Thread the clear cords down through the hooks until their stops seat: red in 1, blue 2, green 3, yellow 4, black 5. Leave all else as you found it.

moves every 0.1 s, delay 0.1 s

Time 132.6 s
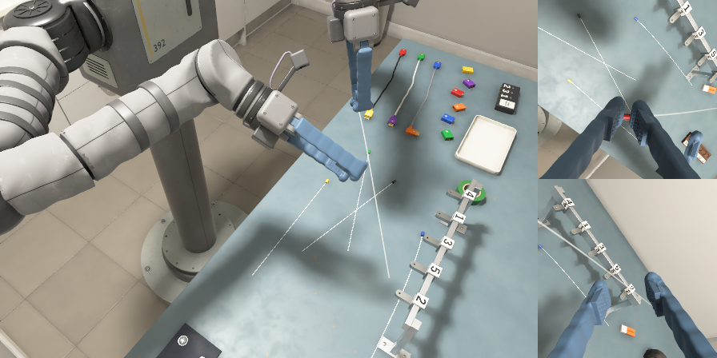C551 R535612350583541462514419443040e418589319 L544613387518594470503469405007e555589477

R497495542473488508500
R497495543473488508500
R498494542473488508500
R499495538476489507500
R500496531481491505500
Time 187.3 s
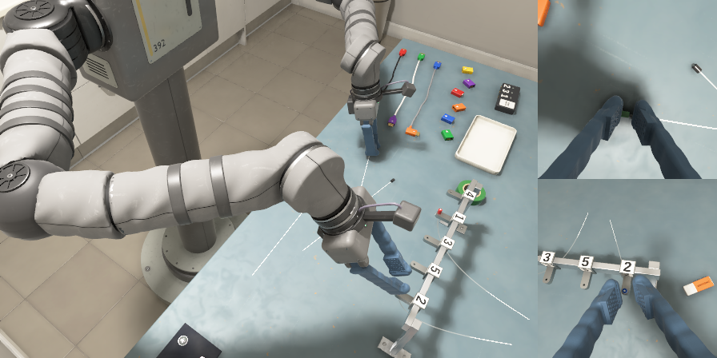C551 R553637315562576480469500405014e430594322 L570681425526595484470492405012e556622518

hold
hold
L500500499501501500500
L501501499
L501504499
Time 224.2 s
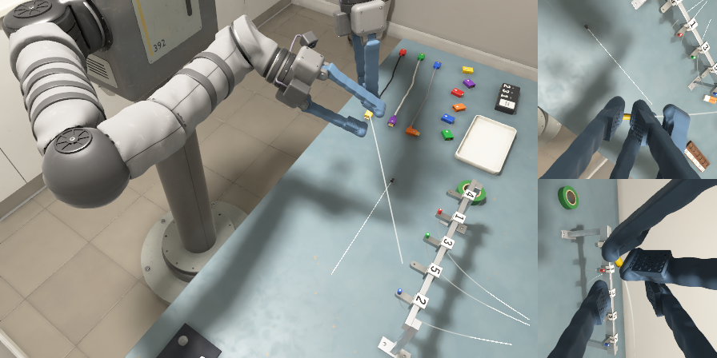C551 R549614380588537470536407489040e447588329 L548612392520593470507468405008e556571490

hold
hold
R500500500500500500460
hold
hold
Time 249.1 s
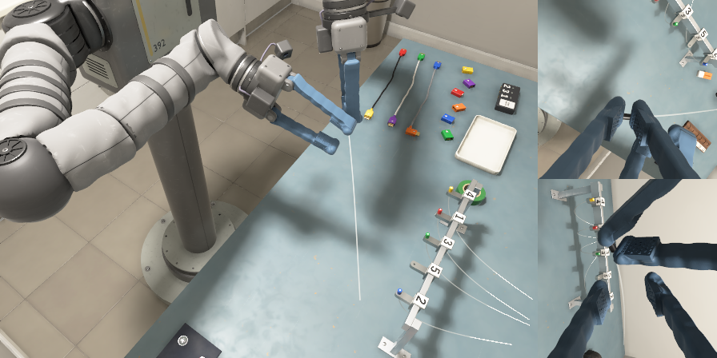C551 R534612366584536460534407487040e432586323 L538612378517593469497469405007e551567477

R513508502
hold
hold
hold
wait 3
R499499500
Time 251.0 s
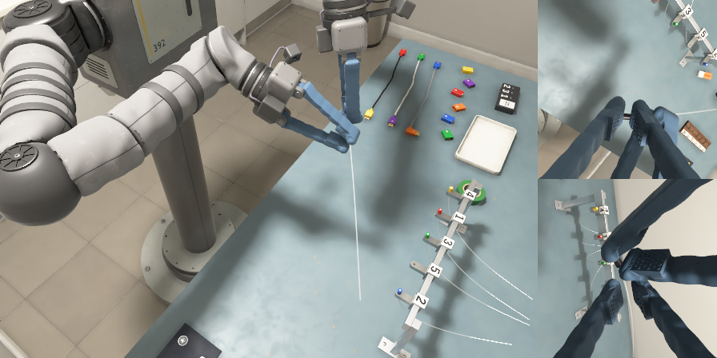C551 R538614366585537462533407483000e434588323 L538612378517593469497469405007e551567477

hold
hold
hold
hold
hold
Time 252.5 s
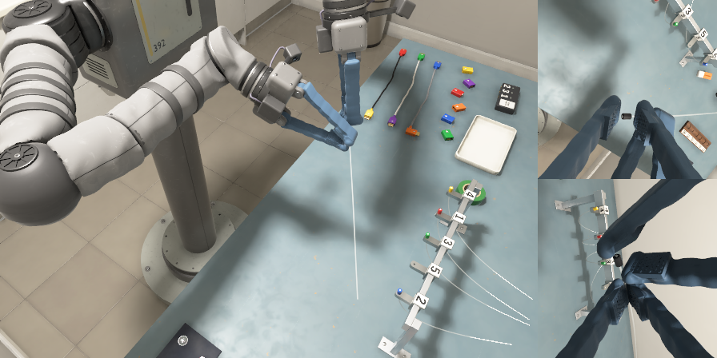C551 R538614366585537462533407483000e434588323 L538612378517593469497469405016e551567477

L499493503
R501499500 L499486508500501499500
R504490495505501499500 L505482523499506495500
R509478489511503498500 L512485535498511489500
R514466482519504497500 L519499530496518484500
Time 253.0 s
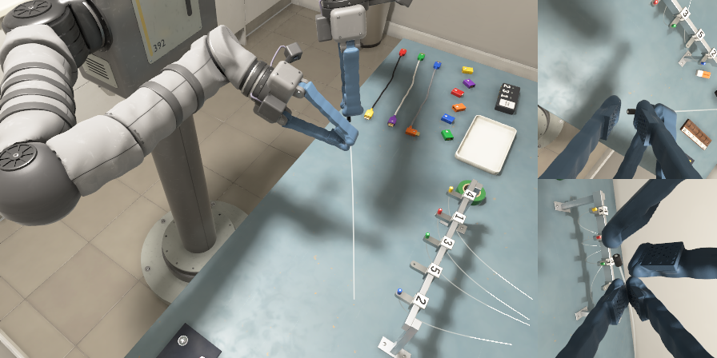C551 R538613366585538463533408481000e433588323 L539608382518593467493468405016e551565480

R518458478524503496500 L523514513496522481500
R520455476527501495500 L524530491495525480500
R521456474527500495500 L525539476495526479500
R521458475527498495500 L524544466493525479500
R521462475528498496500 L525547459493523478500
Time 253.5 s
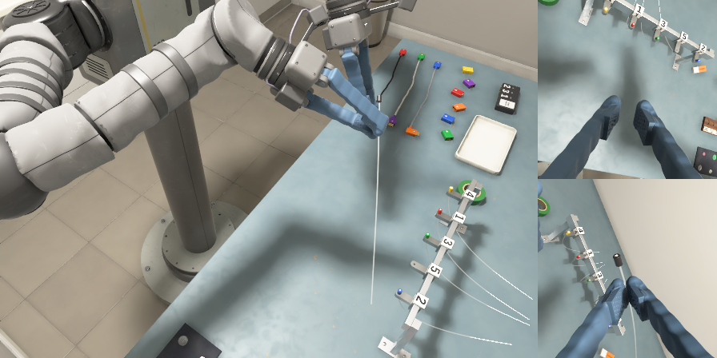C551 R546596357586544474527418450000e427582322 L548616383529584454455469416016e558577490

R521466475528499496500 L524549455492520478500
R521470475528500497500 L524550453491516478500
R521475475527503497500 L523551452491511478500
R520480475527505497500 L523550451491507477500
R519486475527508497500 L521549450492504476500
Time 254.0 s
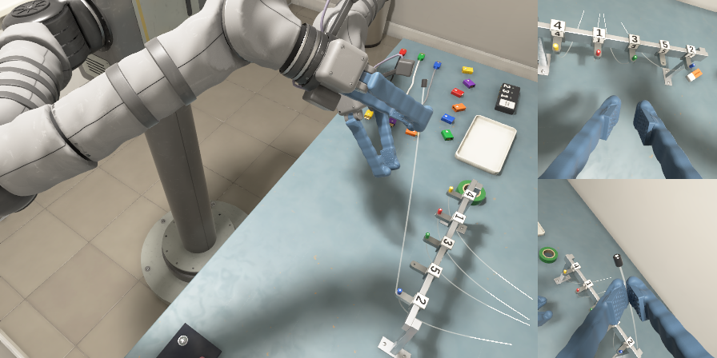C551 R555584346588547492524443422000e424581321 L558636365539568438429479433016e557602486

R519490475526510497500 L519548450492503476500
R519494476525511497500 L514542454493504477500
R519498476524513497500 L510534460495505480500
R519501476524513496500 L505521473496504486500
R518504476524513496500 L502511485498503492500
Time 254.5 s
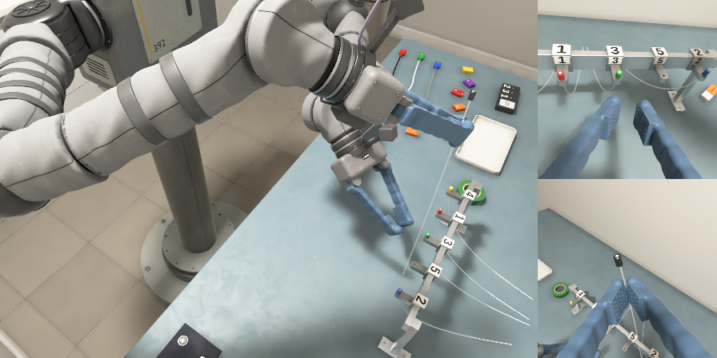C551 R562580336589546496509475404000e428582322 L565654346553548430421497439016e550618474

R516505480521511496500
R512505484516508497500
R508503490510505497500
hold
hold
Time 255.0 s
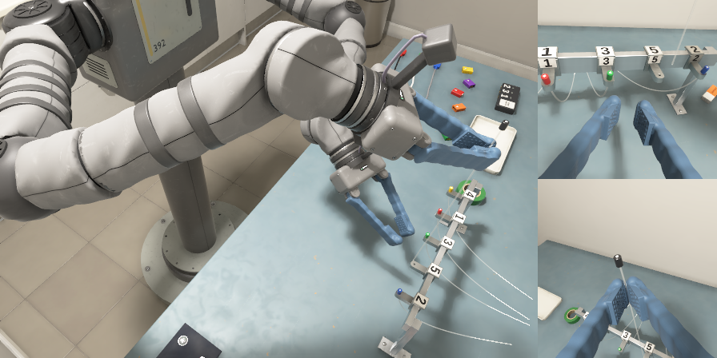C551 R568582329590543496496499400000e432585323 L565655344554544428420500440016e548620472

R500500500
hold
hold
hold
hold
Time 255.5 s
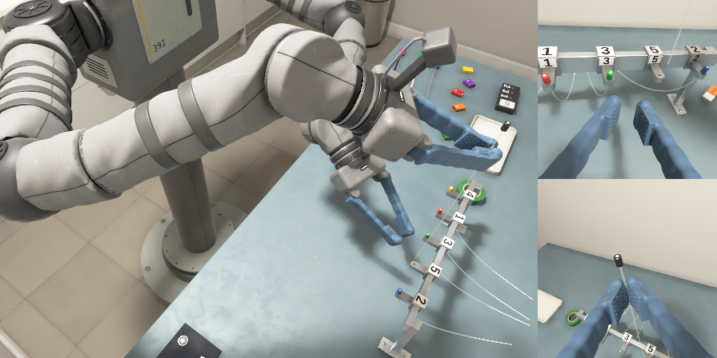C551 R568582329591542496496500400000e432585323 L565655344554544428420500440016e548620472

hold
hold
hold
hold
hold
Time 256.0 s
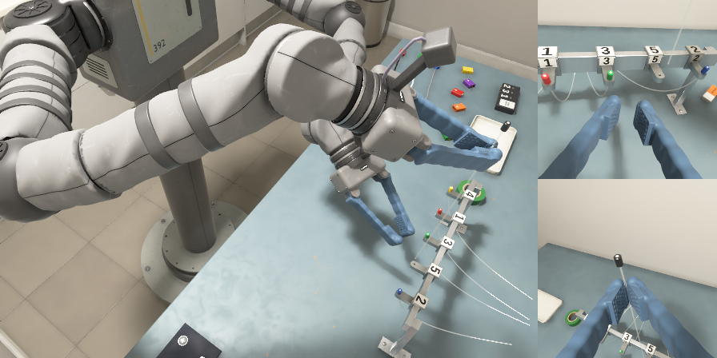C551 R568582329591542496496500400000e432585323 L565655344554544428420500440016e548620472

R501504500
R502507500
R503510500
R503509500
R502507500
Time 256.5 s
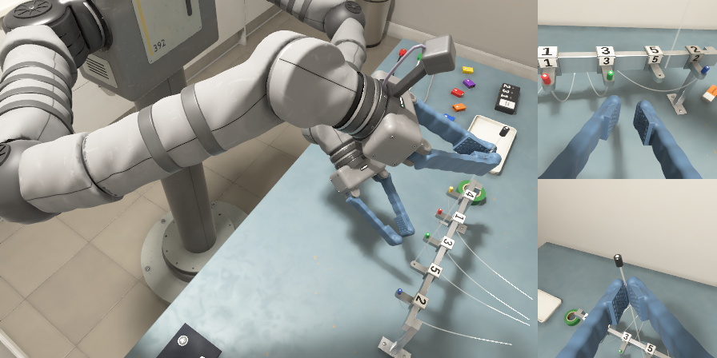C551 R569584329591542496496500400000e432586323 L565655344554544428420500440016e548620472

R501506500
R501506500
R500507499
R500509499
R500510500
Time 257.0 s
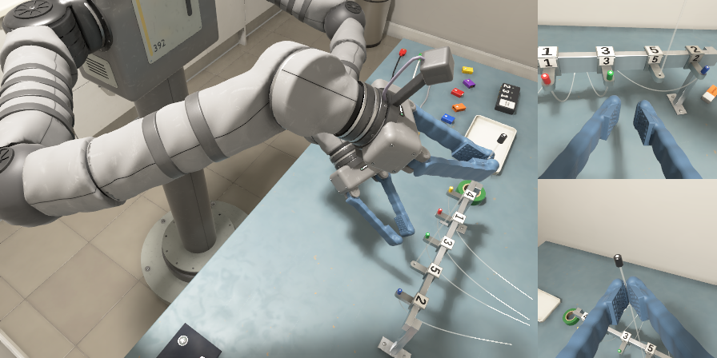C551 R569587329591542496496500400000e432588323 L565655344554544428420500440016e548620472

R500511500
R500510500
R500507500
hold
hold
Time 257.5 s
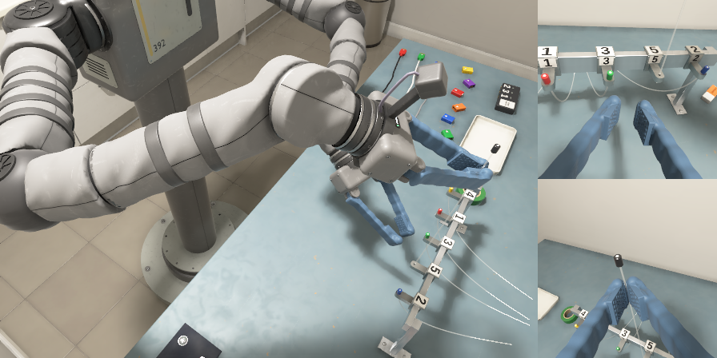C551 R569591329591542496496500400000e431590322 L565655344554544428420500440016e548620472

hold
R496518501500500499500 L496493512500500500524
R492535503499500497500 L491486524
R486548505498500495500 L485476539
R482548508496500492500 L482472546
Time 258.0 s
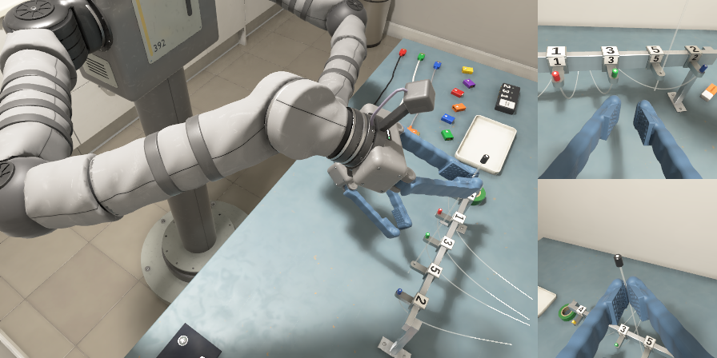C551 R568597329591541495495499400000e429593322 L564653348554544428420500440020e550620475

R480546509495500490500 L482471547
R480543510495499489500 L485476540e512490529
R485539508496499490500 L490484526
R490535505496499491500
R497532502
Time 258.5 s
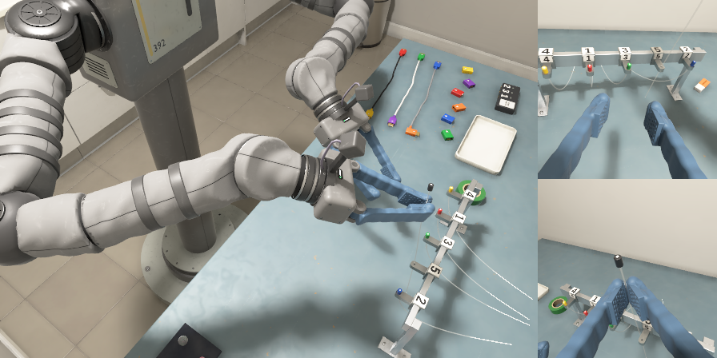C551 R560615332596528494495494400000e418608320 L558643364554544428420500440040e555617488

R502531499 L500499501
R505530497
R507530497
R507530496
R508530496
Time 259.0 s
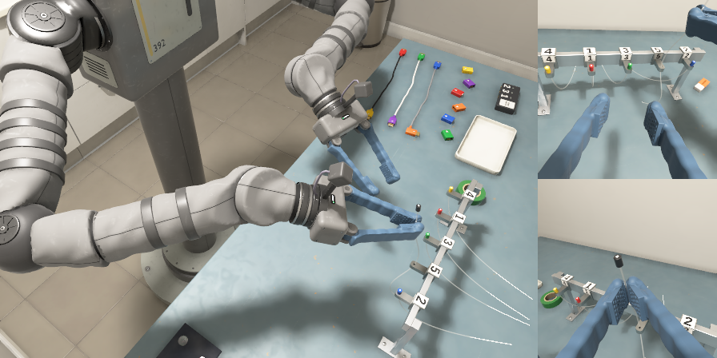C551 R561628332597524493495492400000e416618322 L557643365554544428420500440040e555616488

R508530496
R509529495
R508528495
R508526496
R506524497
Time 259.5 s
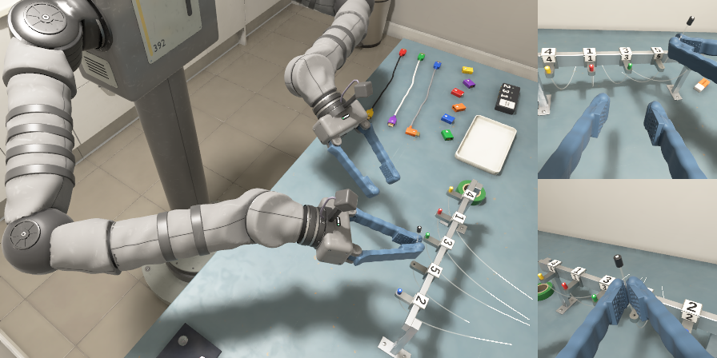C551 R565639330597524494495492400000e418624325 L557643365554544428420500440040e555616488

R504520497
R502512499
hold
R500502500
hold
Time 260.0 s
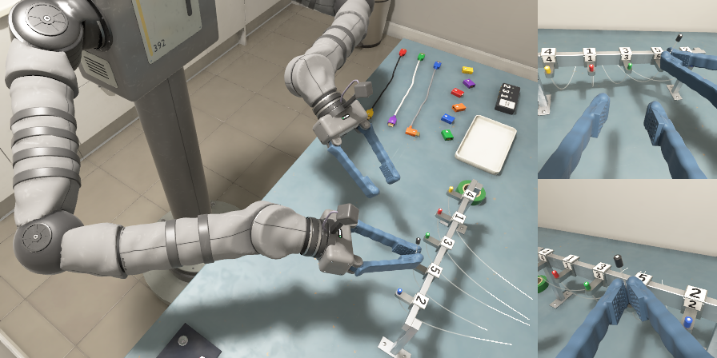C551 R566646329597524494495492400000e420627326 L557643365554544428420500440040e555616488

hold
hold
hold
hold
hold
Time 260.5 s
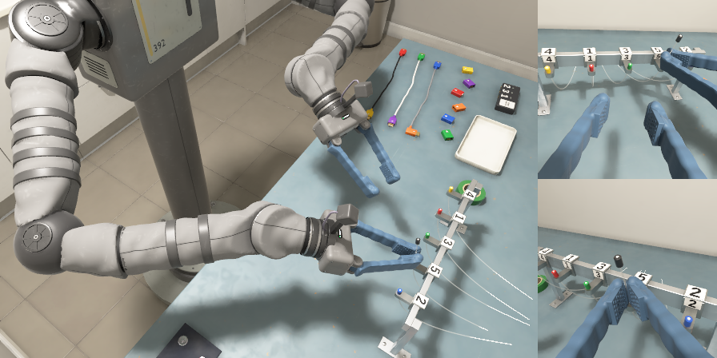C551 R566646329597524493495492400000e420628326 L557643365554544428420500440040e555616488

hold
hold
hold
R500500500500500500528
hold
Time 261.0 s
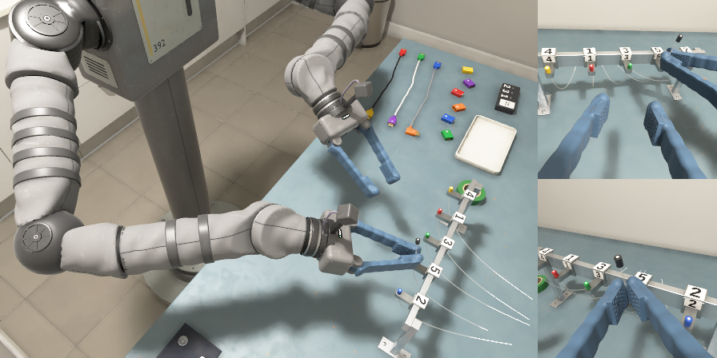C551 R566646329597524493495492400000e420628326 L557643365554544428420500440040e555616488

hold
hold
hold
hold
hold
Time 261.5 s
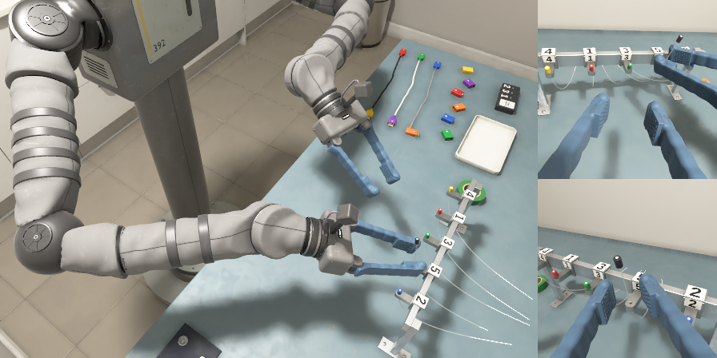C551 R566646329597524493495492400028e420628326 L557643365554544428420500440040e555616488

R501497500501502503500
R500494500503505509500
R500489500506508517500
R499487500507511523500
R498485500509512527500
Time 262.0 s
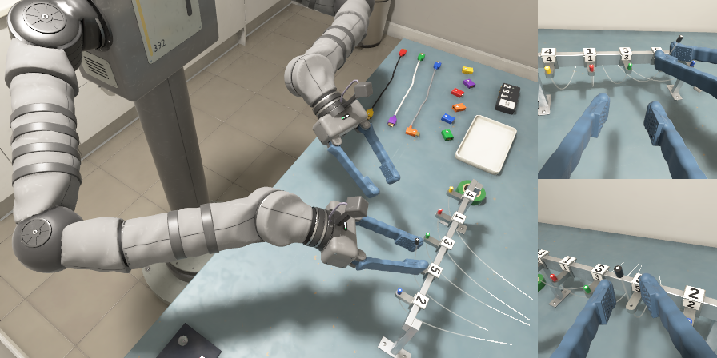C551 R566644329593535489490495401028e422623325 L557643365554544428420500440040e555616488

R497485502509513530500
R497484502509513531500
R496483502509513531500
R496484502508512528500
R496485502507510524500
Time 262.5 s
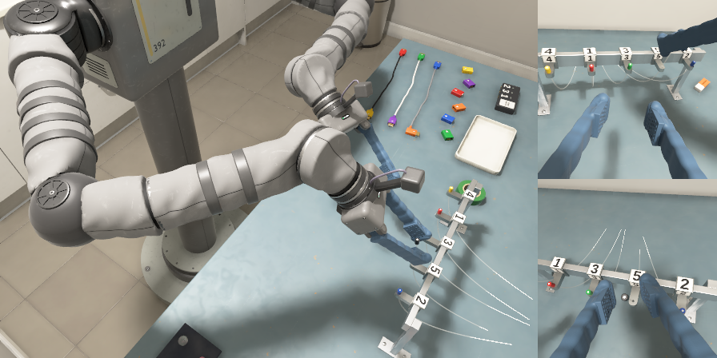C551 R565637329569570481473500404028e437604325 L557643365554544428420500440040e555616488

R497489502505507518500
hold
hold
hold
hold
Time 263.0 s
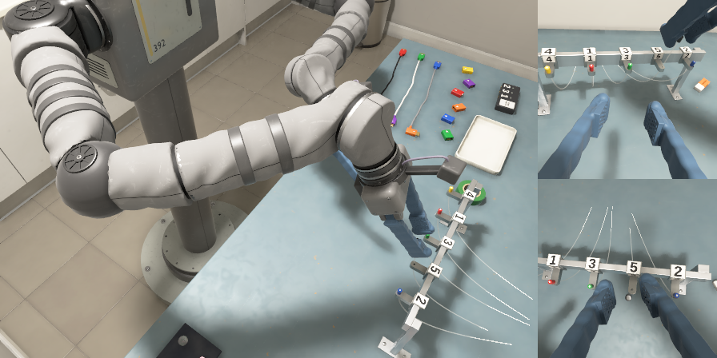C551 R564634330553583480465500406028e448594330 L557643365554544428420500440040e555616488

hold
hold
hold
hold
hold
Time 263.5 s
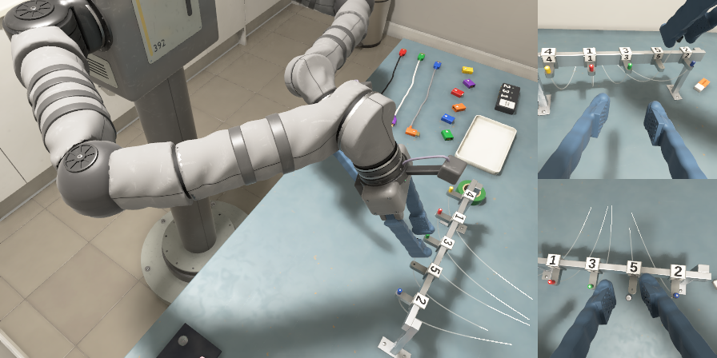C551 R564634330553583480465500406028e449594330 L557643365554544428420500440040e555616488

hold
hold
hold
hold
hold
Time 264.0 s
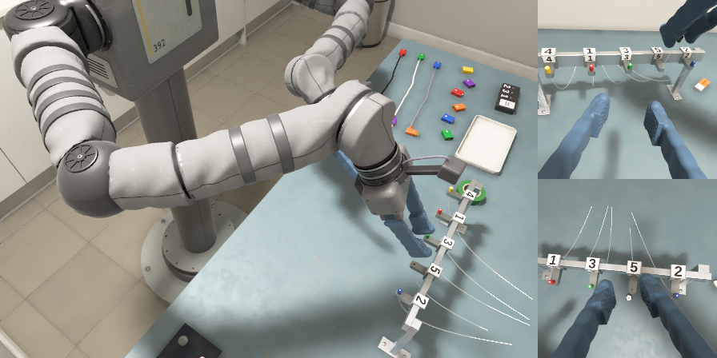C551 R564634330553583480465500406028e449594330 L557643365554544428420500440040e555616488

hold
hold
hold
hold
hold
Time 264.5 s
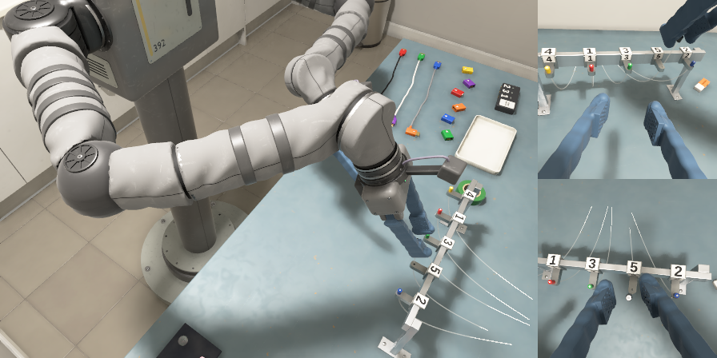C551 R564634330553583480465500406028e449594330 L557643365554544428420500440040e555616488

hold
R499500498
R498501496
R497501493
R496501491
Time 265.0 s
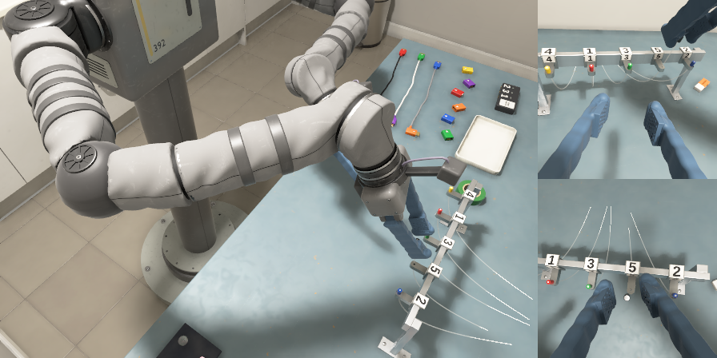C551 R564634329553583480465500406028e448594330 L557643365554544428420500440040e555616488

R496501491
R496501493501501500500
R497501495
hold
hold
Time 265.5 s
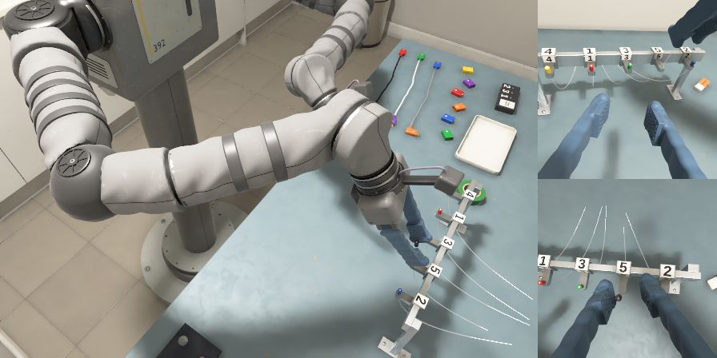C551 R562635326553583481465501406028e447594329 L557643365554544428420500440040e555616488

hold
hold
R500500500499500500472
hold
hold
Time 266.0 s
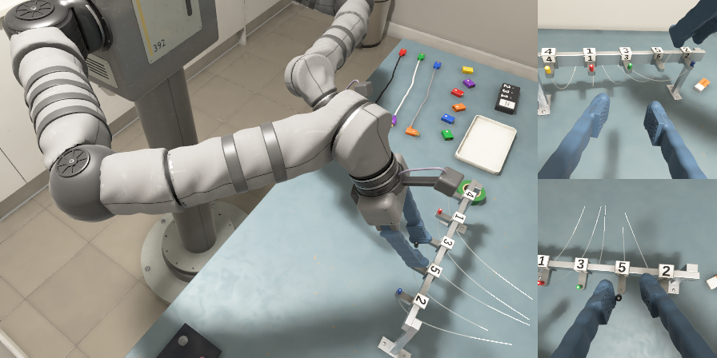C551 R562635326552583480465500406028e446594329 L557643365554544428420500440040e555616488

hold
hold
hold
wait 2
R502506501
R504512502
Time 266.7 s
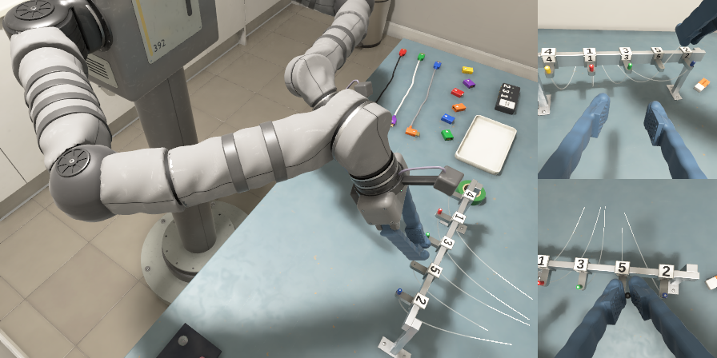C551 R562635326553583480465500406005e446594329 L557643365554544428420500440040e555616488

R506520503
R507524503
R507526503
R507525503
R507520503
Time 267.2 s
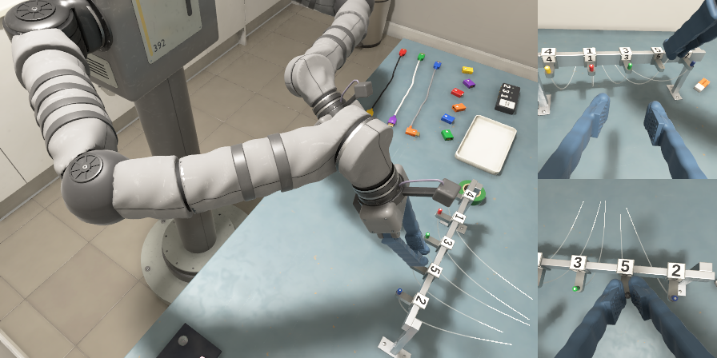C551 R565643327552583480465500406005e448598330 L557643365554544428420500440040e555616488

R506517503
R505511502500500500500
R504508502
hold
hold
